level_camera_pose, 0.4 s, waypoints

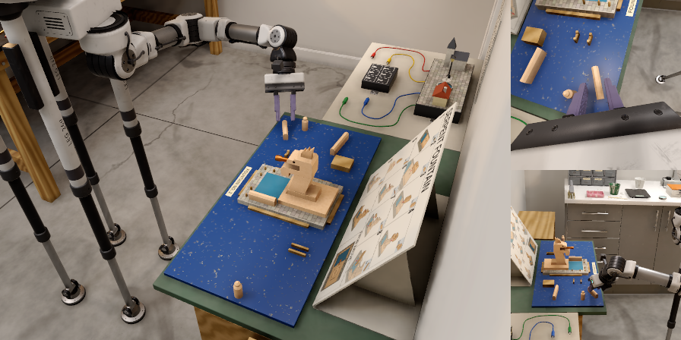R 51 753 1093, 0 78 -62, -100 0 0, 31. Base. Camera 807, -3 66 75, 100 5 0
R513688523500578438400500500031 B500500500

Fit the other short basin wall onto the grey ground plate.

R512695519500577437400501500031
